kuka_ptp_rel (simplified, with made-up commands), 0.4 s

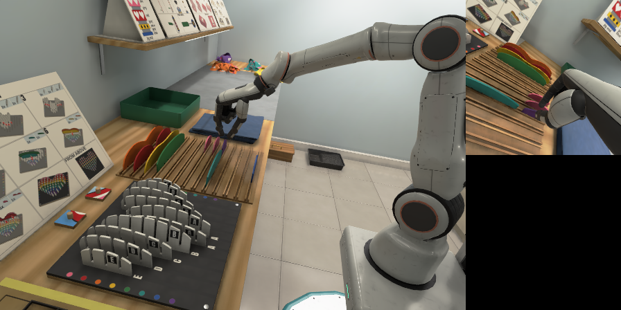R joints 35 10 104 29 42 -71, 618 -260 906, 9 0 -100, 100 -2 9, 0, tips 21 51 177, 23 81 178, 9 62 105, -14 57 94, -31 55 85. Torso joints 354. Base. Camera 407 641 1302, 17 -87 -46, -96 -25 12

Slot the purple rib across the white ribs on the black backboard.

PTP_REL {A1 0.06, A2 0.63, A3 0.59, A4 1.42, A5 -1.05, A6 -1.13}
